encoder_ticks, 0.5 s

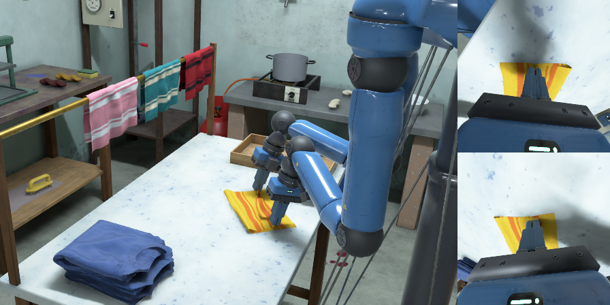R joints -4 -9 118 10 -94 -120, 424 -153 26, 24 18 -95, -76 -57 -31, 2. L joints -49 -11 121 -12 -105 -7, 309 22 27, 20 7 -98, 77 60 20, 2. Torso joints 670. Base. Camera -15 1239 759, 33 -86 -39, -92 -38 5
1999,1943,3393,2156,981,678,2,1493,1922,3425,1912,856,1964,2,670,0,0,2048

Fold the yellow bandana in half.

1979,1971,3371,2128,936,694,0,1489,1916,3429,1952,853,1977,0,670,0,0,2048
